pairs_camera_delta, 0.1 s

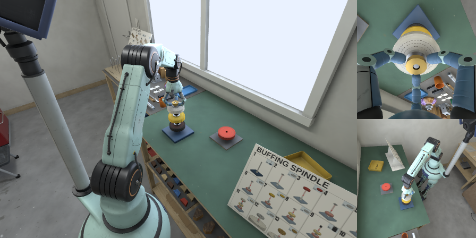R -17 -84 1113, 6 79 61, -80 -32 50, 42, tips 0 -29 133, 25 15 133, -25 14 132. Base. Camera 824, -6 -79 -61

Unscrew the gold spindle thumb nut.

position x=+0 y=+0 z=+0 rotation rx=+1.7 ry=+21.7 rz=+16.8 grip=-1 thumb thumb_x=+0 thumb_y=+0 thumb_z=+0 index index_x=+0 index_y=+0 index_z=+0 middle middle_x=+0 middle_y=+0 middle_z=+0 | base forward=+0 left=+0 turn_left=+0.0
